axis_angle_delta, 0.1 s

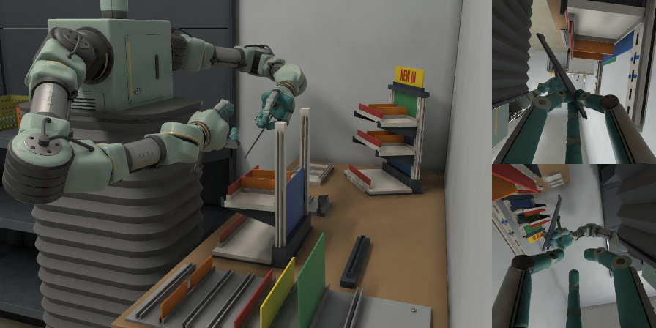R 321 -7 1050, -1 100 0, -71 -1 71, 36, tips 0 -26 146, 22 13 147, -22 13 147. L 381 111 1034, 0 -93 -37, 82 21 -53, 0, tips 0 9 146, 6 -4 146, -5 -4 146. Base. Camera 784 -1091 1260, -34 90 -25, 93 36 0

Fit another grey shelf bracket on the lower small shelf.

right position: 0.0 0.0 0.0; gripper: 3.6; thumb: 0.0 0.0 0.0; index: 0.0 0.0 0.0; middle: 0.0 0.0 0.0
left position: -1.2 -2.2 2.8; rotation: -0.89 0.42 0.14 12.5; gripper: 2.6; thumb: 0.0 -2.3 -1.4; index: -2.6 1.6 -2.3; middle: 2.7 1.7 -2.3
base: 0.0 0.0 0.0
